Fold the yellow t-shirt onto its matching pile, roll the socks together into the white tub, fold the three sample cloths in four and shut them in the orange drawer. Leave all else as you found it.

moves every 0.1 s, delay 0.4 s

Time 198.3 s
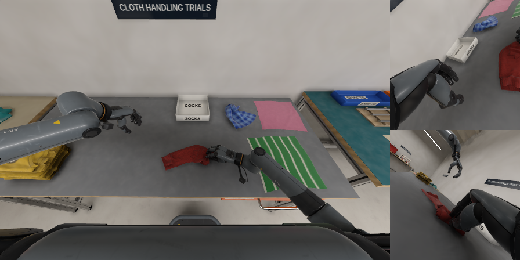C552 R525657327435571528435429528000t516536624i524552625m506553625r487548621e609607236 L438613340500600500455500411036t517479623i526427625m506427625r485427621e379544244 E500552

R495487503494493483500m500487493
R494487502494493483500
R494488502494493483500
R493489502495493483500
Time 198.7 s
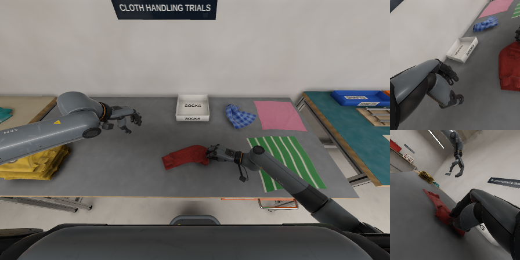C552 R525656328440576524429435528000t516536624i524552625m506553625r487548621e612604240 L438613340500600500455500411036t517479623i526427625m506427625r485427621e379544244 E500552

R492490502496493483500
R490491502496493482500
R489492502496493482500
R488492502497493482500
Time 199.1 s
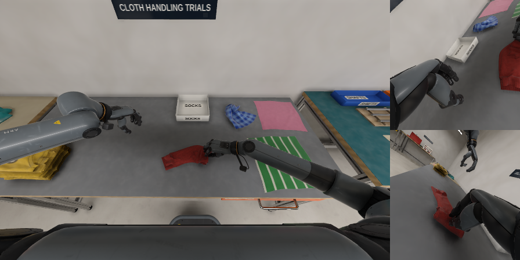C552 R523651328459590511413457524000t516536624i524552625m506553625r487548621e622588257 L438613340500600500455500410036t517479623i526427625m506427625r485427621e379544244 E500552

R487494502497493482500
R487495502498493482500
R486497502498493482500
R486499501499493482500
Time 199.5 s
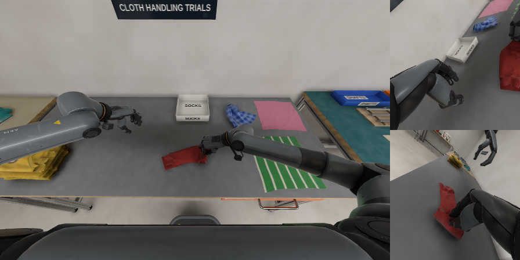C552 R519648328483599503403483516000t516536624i524552625m506553625r487548621e619582270 L438613340500600500455500410036t517479623i526427625m506427625r485427621e379544244 E500552

R486500501499493482500
R486502501500493482500
R486503501500493482500
R486503501501493482500
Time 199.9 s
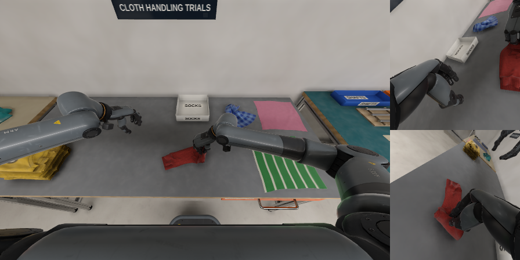C552 R515647329510599499401510506000t516536624i524551625m506553625r487548621e610582283 L438613340500600500455500410036t517479623i526427625m506427625r485427621e379544244 E500552

R486504500501493482500
R486505500502493482500
R487505500502492483500
R487505500503492483500
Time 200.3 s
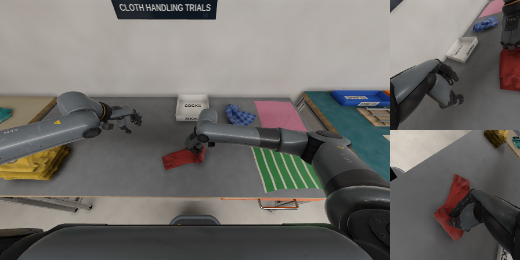C552 R510648330537593502407537496000t516536624i524551625m506552625r487548621e597581295 L438613340500600500455500410036t517479623i526427625m506427625r485427621e379544244 E500552

R487506500503493483500
R488506500504493482500
R489507500504493483500
R489506500504493484500
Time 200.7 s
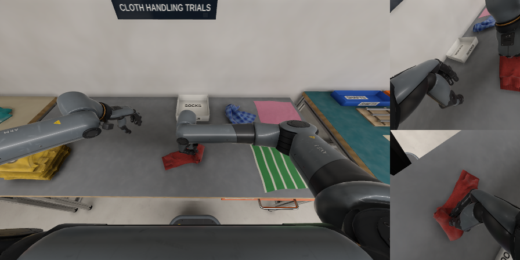C552 R505649330559580509421560487000t516536624i524551625m506552625r487548621e580579303 L438613340500600500455500410036t517479623i526427625m506427625r485427621e379544244 E500552

R493504500503495490500
hold
hold
hold
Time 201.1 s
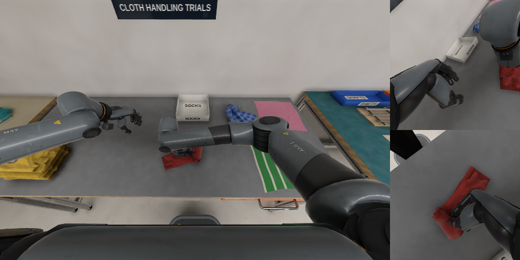C552 R501652330577561520441579484000t516536624i524551625m506552625r487548621e562578306 L438613340500600500455500410036t517479623i526427625m506427625r485427621e379544244 E500552

hold
R499500499
R497501499
R495503498
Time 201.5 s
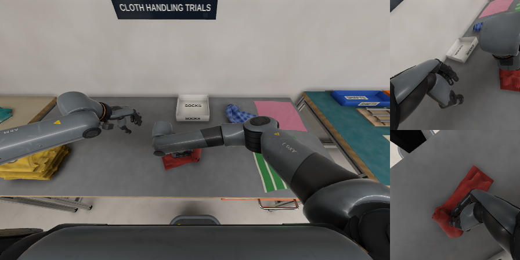C552 R499652331579556524446583484000t516536624i524551625m506552625r487548621e555578305 L438613340500600500455500411036t517479623i526427625m506427625r485427621e379544244 E500552

R494504497
R493504497
R493503498
R494503498
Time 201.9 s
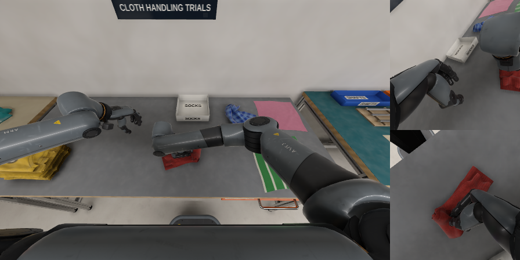C552 R499653330579556524446583484000t516536624i524551625m506552625r487548621e555578305 L438613340501600500455500411036t517479623i526427625m506427625r485427621e379544244 E500552

R496502499
hold
hold
hold
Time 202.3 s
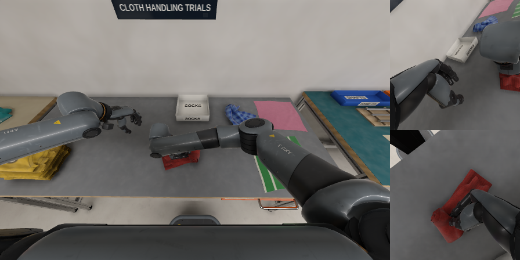C552 R496654329579556524446583484000t516536624i524551625m506552625r487548621e552579304 L438613340500600500455500410036t517479623i526427625m506427625r485427621e379544244 E500552

R502498501t505535483i498481491m500492495r500502500
R504496501t502514494i500498498m500505499r499508500
R505495501t501489499i502519500m500516500r498524501
R504496501t501478500i502523500m500519500r498527501
R502496501t501474500i502521499m500517500r498517499
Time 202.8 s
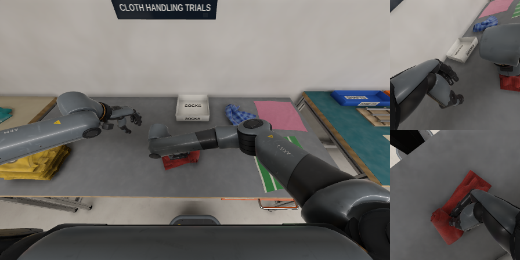C552 R495655329579556524446583484000t516536624i524551625m506552625r487548621e551580304 L438613340500600500455500411036t517479623i526427625m506427625r485427621e379544244 E500552

R501496500t500485500i501513499m500513500r499509499
R500496500t500496500i501505500m500507501
R499496500m500503500r500503500
R497496499
